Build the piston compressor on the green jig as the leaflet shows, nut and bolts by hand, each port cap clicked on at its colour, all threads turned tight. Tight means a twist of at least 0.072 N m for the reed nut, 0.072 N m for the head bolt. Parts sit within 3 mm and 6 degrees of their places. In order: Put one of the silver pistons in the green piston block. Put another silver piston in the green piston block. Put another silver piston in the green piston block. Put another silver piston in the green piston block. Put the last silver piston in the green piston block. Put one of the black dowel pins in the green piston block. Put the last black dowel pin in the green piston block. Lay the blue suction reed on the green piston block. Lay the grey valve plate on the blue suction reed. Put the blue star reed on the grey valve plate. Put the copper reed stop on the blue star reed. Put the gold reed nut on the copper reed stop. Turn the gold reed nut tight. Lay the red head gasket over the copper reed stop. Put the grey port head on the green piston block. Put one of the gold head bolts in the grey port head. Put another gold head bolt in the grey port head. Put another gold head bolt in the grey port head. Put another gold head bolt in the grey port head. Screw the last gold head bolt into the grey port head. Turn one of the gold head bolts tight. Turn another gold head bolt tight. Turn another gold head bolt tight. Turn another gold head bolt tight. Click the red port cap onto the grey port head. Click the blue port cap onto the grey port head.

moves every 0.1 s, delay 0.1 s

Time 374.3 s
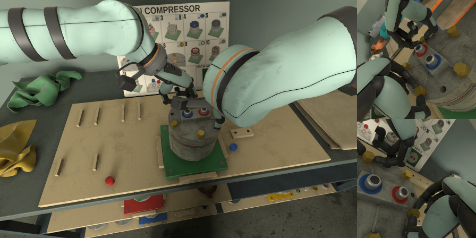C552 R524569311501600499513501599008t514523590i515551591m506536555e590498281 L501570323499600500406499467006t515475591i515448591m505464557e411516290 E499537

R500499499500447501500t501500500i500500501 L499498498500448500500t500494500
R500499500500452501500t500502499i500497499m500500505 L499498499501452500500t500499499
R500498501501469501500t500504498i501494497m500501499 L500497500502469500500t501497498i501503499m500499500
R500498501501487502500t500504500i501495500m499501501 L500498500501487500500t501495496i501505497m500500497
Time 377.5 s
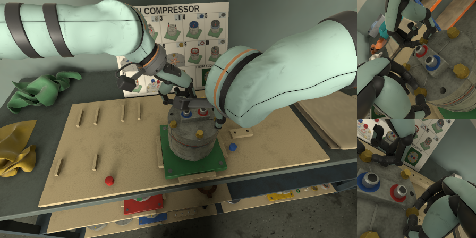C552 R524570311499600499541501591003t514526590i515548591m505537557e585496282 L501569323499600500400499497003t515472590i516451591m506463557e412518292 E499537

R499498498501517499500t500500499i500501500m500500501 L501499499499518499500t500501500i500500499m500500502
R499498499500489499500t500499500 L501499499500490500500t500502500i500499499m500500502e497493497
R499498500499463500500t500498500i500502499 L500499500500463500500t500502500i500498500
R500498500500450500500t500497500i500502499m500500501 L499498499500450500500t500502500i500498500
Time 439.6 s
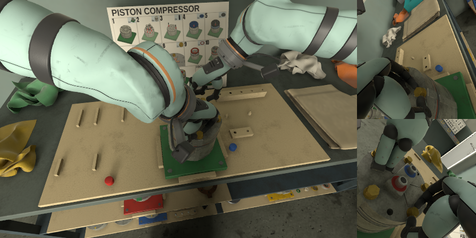C552 R515570325500600500403500475006t514523590i515549592m506536560e596526290 L512570300500600499426499433007t514475590i515448591m506464562e425498286 E499537

R500499499500496500500t501505498i501498497m500501498 L500498499501496500500t501497498i501504498m500500498
R501500500500525499500t501507498i501496497m500500497e515501492 L502499499500525501500t501495497i501506497m500500497
R500499500500546499500 L501499499500545501500t501494498i501505498
R501499500500553500500t501506499i501494498m500500497 L501498499500552500500t501494498i501505499m500500497e467547517
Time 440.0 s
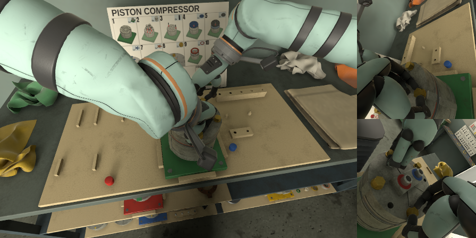C552 R515570325501600500402501478004t514526589i516548591m506537560e598527290 L512570300499600499424499435004t514474590i516451590m506463560e423500287 E499537

R501498499500553501500t501506498 L501498500500552499500t501494498
R501498499500551501500m500500497 L501499500500552499500t501493497i501505498m500500497
R501498498501545501500t501504499i501496498m500500499 L501499499500546499500t500495498i500504498m500500499
R500498498501527501500t500501499i500499499m500500501 L501499498499528498500t499499499i500501499m500500501
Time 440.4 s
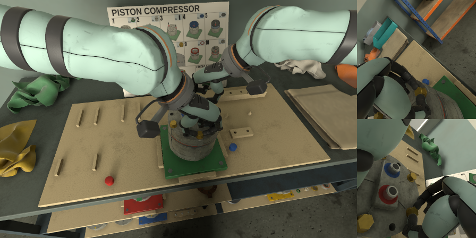C552 R516570326501600499415501553003t514526590i516548591m506537557e602514283 L512570300499600501400499507003t515473590i516451591m506463557e418520294 E499537

Rt501499500i500500499 Lt499501500i500499500
R499498498500502500500t501498500i500502500 L500499499t499502500
Rt501497500i500502500 Lt499502500i500498500
Rt500497500i499503500 Lt499503500i500497500
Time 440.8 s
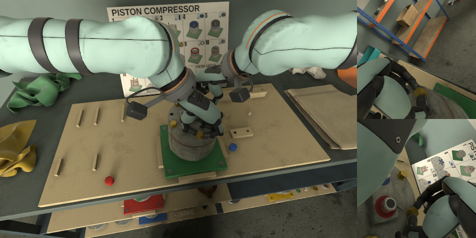C552 R516569325500600500425500566005t514525590i516549591m506537558e601513282 L513570300501600500403500523005t515475590i516450591m506463558e419522295 E499537

Rt499497500i499503500
Rt500499500i499505500m500500501 Li500496500m500500501
Rt500501500m500500503 Lt500499500i499497500m500500502
Lt500499500m500500503
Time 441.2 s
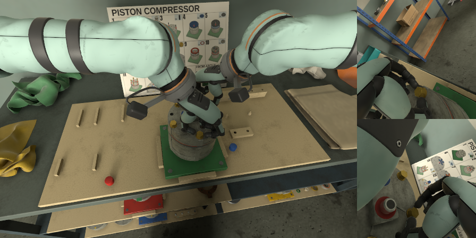C552 R516569325500600500425500566010t514522590i515553591m506537558e601513282 L513570300500600500403500523010t514478590i516447591m506463559e419522295 E499537

Rm500500503
Li499499500
Lm500500501
R499499499500495500500 L500498499500495500500
R499499499500475500500 L499499499500475501500
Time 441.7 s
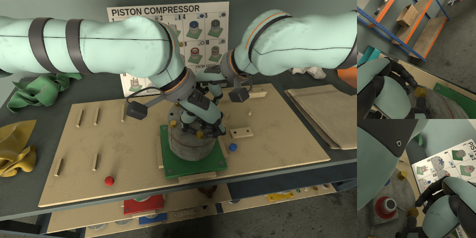C552 R516569325500600500425500566010t514523590i515556591m506537562e601513282 L513570300500600500403500523010t514477590i514445591m506463562e419522295 E499537

R499499499500456500500 L499499499500456501500
R499499499500449500500 L499498498501449500500
R499499498500447500500 L498498498501448500500
R498498498500447501500 L498498499501447500500
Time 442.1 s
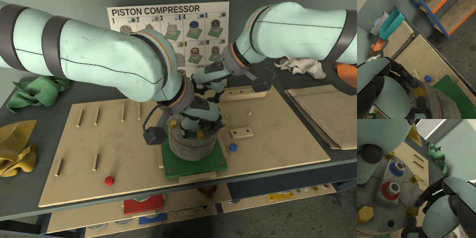C552 R516570325501600500401501516010t514523590i515556591m506537562e601522286 L512570300499600500406499467010t514477590i514444591m506464562e420507290 E499537

R498498498499452501500e469515521 L498497500501452499500
R498499498499471500500 L499497500502472499500
R498499499500490500500 L499498499501491500500
hold
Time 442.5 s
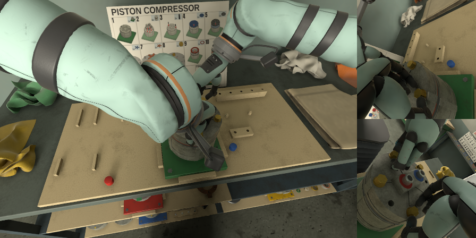C552 R515569325499600500412499453010t514523590i515556591m506537562e591529293 L512569300501600500444500417010t514477590i514444591m506464562e431493285 E499537

Rt501503500i500497500 Lt500497500i500503500
Rt500505500i500495500 Lt501495500i501504500
Rt500504500
Rt500498500i501495500 Lt500501500i500504501
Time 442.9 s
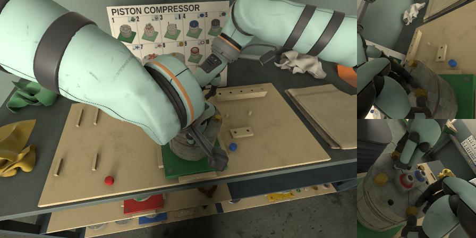C552 R515569325500600500413500451007t514525590i515553591m506537562e591529294 L512569300500600500445500417008t514475590i515446591m506464562e431493284 E499537

Ri500495500 L500499499t500502500i500504501
Ri500495500 Li500504501
Ri500500499 Li501505500
Rt501508497i501494496m500500499 Li501506500
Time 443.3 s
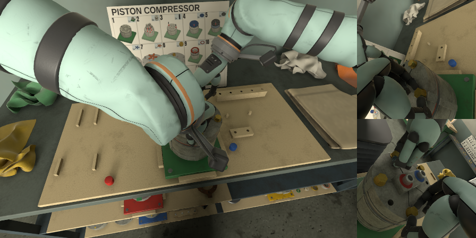C552 R515569325500600500413500452006t514524590i515548592m506537562e591529294 L512569300500600500445500417006t514476591i515451592m506464562e431493285 E499537

Rt502515494i503488492m500500497 Lt501495498i501505497
Rt502518491i503484489 Lt501487495i502511492m500500498
R500498498m500500497 Lt502481491i504516487m500500497
Rt502517491i504483489m500500497 Lt503481490i504518486
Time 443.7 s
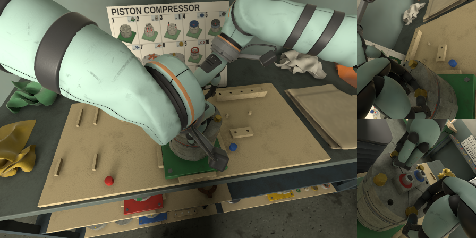C552 R515569325500600500413500452003t515527590i516548591m506537559e591529293 L512569300500600500445500417004t514474590i516452593m506463561e431493284 E499537

Lt503481490i504519486m500500497
Rt502517490i504482488m500500497 Lm500500497
Ri504482487
Lm500500497
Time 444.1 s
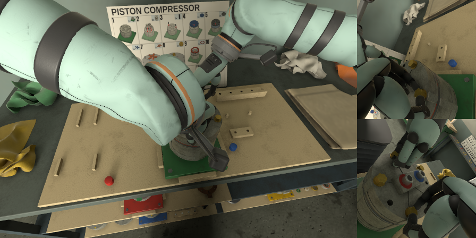C552 R515569325500600500412500452002t515527590i515548592m506537555e591529293 L512569300500600500445500417004t514474591i515452593m506463556e431493284 E499537

Rm500500498
hold
R500500498500505500500 L500499498500504501500m500500498
R501500499500523499500m500501499 L500499498500522501500
R501500499500540499500 L501499498499540500500
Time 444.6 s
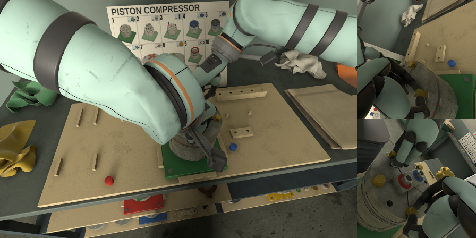C552 R515569325500600500409500459003t514527590i516548592m506537554e592529293 L512569300499600500439500421004t513474591i515452593m506463554e431493284 E499537

R501500499501546500500 L501499498500547500500t504481489m500499499
R502499499501546500500e518477482 L500499498500546499500
R501499498500542501500 L501500498500542499500
R501499498500537501500 L501500497500537499500
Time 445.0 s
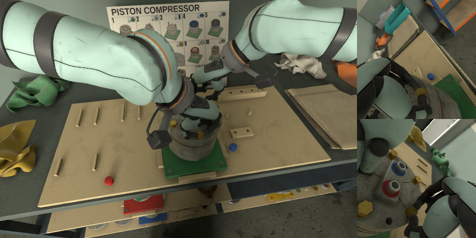C552 R516569326501600500403501525003t512527590i516547592m506538553e601521286 L512569300499600500403499476004t517474591i515452593m506462553e419506289 E499537

R501499497500533500500 L501500497500533500500
R500499496500527500500 L500499497500528500500
R499498495501515501500t507517490i504483488 L500499497500517499500t500479488i505520485
R498497495501505500500t505512494i502487492 Lt499485492i503515490
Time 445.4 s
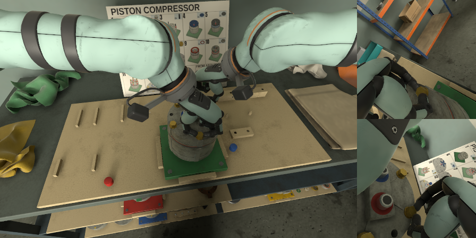C552 R516569325499600500424500565000t509530589i516545591m506538553e601512281 L513569300500600500402500522004t518474591i515452593m506462553e419520294 E499537

Rt502503499i501496498 L499499496500501500500t500495498i501505498
Rt501499500i500501500 Lt500501500i500499500
R498498494t501497500i500502500 Lt501502500i500498500
Rt501495501i499505500m500500501 Lt500504500i499495500m500500501
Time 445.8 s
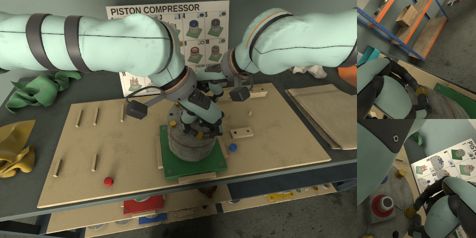C552 R516569325500600500425500566000t509529589i516546592m506538553e601511281 L513569299500600500403500523004t517474591i515452593m506462553e419521294 E499537

Rt502495500i499505499 Lt500505500i499494500
Rt503494500i499508499m500499504 Lt498506500i499492499m500501504
Rt504495501i499506500m500499506 Lt498502500i500495499m500500505
R500499500t503498501m500499506 Lt498499500i500498499m500500505
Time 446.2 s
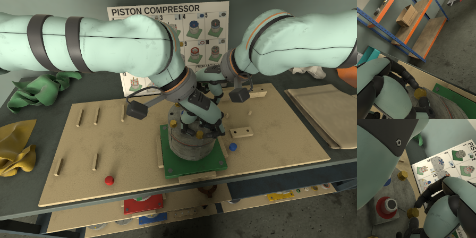C552 R516569325500600500425500566010t511523590i515554591m506537556e601512282 L513569300500600500403500523013t517479591i514445593m506463555e419521295 E499537

Rt502501501m499500505 Lm499500505
Lt499498499
Lm500500503
Rt501501500m500500501 Lt499499500
Lm500500501
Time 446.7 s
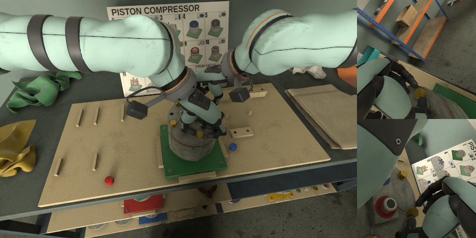C552 R516569325500600500425500566011t514523591i515556591m505536562e601512282 L513569300500600500403500523011t515477590i514444592m505463562e419521295 E499537

hold
R499499499500496500500 L500499499500497500500
R499499499500479500500 L500499499500484500500
R499499499500463500500 L499499499501471501500
R499498499500456500500 L499498499501467500500
